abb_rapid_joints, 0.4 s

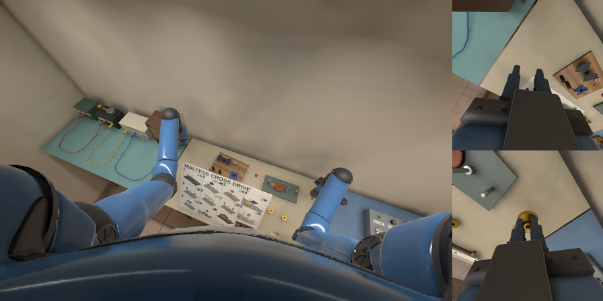R joints 36 5 86 0 -91 -76, 394 -440 82, 0 0 -100, 64 -77 0, 14. L joints 9 24 75 0 -102 4, 567 294 171, -4 0 -100, 22 -98 -1, 29. Torso joints 831. Base. Camera 97 6 941, 51 5 -86, 9 -100 0
T_ROB_R: MoveAbsJ [35.6,4.9,86.1,0.0,-91.0,-75.5], vmax, fine, tool0;
T_ROB_R: g_MoveTo 14.4;
T_ROB_L: MoveAbsJ [9.1,24.3,75.0,-0.2,-101.7,3.5], vmax, fine, tool0;
T_ROB_L: g_MoveTo 29.0;
Set_torso [831.0];
Set_base [0.0,0.0,0.0];

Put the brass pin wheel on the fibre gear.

T_ROB_R: MoveAbsJ [29.9,2.3,94.7,0.2,-97.1,-52.3], vmax, fine, tool0;
T_ROB_R: g_MoveTo 0.0;
